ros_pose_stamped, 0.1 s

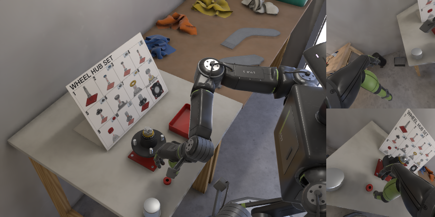R 460 56 81, 0 -1 -100, 84 -54 0, 43, tips 15 18 124, 24 76 126, 6 76 125, -10 40 65, -21 39 59. L 400 362 224, 0 0 -100, -100 0 0, 96, tips 15 12 123, 21 -106 124, 4 -106 125, -13 -107 122, -28 -104 102. Base. Camera 388 635 989, 10 -68 -72, -99 -15 0
right_pose: {position: {x: 0.4597, y: 0.0560, z: 0.0810}, orientation: {x: 0.878, y: 0.478, z: -0.002, w: 0.004}}
right_gripper: {position: 0.0431}
right_thumb: {thumb_x: 0.0150, thumb_y: 0.0179, thumb_z: 0.1244}
right_index: {index_x: 0.0237, index_y: 0.0763, index_z: 0.1258}
right_middle: {middle_x: 0.0060, middle_y: 0.0757, middle_z: 0.1253}
right_ring: {ring_x: -0.0097, ring_y: 0.0399, ring_z: 0.0650}
right_little: {little_x: -0.0215, little_y: 0.0394, little_z: 0.0593}
left_pose: {position: {x: 0.4000, y: 0.3619, z: 0.2241}, orientation: {x: 0.707, y: -0.707, z: 0.000, w: 0.002}}
left_gripper: {position: 0.0960}
left_thumb: {thumb_x: 0.0150, thumb_y: 0.0120, thumb_z: 0.1231}
left_index: {index_x: 0.0211, index_y: -0.1056, index_z: 0.1242}
left_middle: {middle_x: 0.0040, middle_y: -0.1062, middle_z: 0.1253}
left_ring: {ring_x: -0.0126, ring_y: -0.1069, ring_z: 0.1215}
left_little: {little_x: -0.0282, little_y: -0.1044, little_z: 0.1022}
base: {forward: 0.0000, left: 0.0000, turn_left: 0.000}

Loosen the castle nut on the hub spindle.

right_pose: {position: {x: 0.4713, y: 0.0408, z: 0.1151}, orientation: {x: 0.907, y: 0.421, z: -0.005, w: 0.003}}
right_gripper: {position: 0.0460}
right_thumb: {thumb_x: 0.0151, thumb_y: 0.0162, thumb_z: 0.1246}
right_index: {index_x: 0.0236, index_y: 0.0771, index_z: 0.1256}
right_middle: {middle_x: 0.0060, middle_y: 0.0772, middle_z: 0.1257}
right_ring: {ring_x: -0.0097, ring_y: 0.0398, ring_z: 0.0656}
right_little: {little_x: -0.0213, little_y: 0.0394, little_z: 0.0596}
left_pose: {position: {x: 0.4001, y: 0.3618, z: 0.2238}, orientation: {x: 0.707, y: -0.707, z: 0.000, w: 0.002}}
base: {forward: -0.0001, left: -0.0002, turn_left: 0.000}
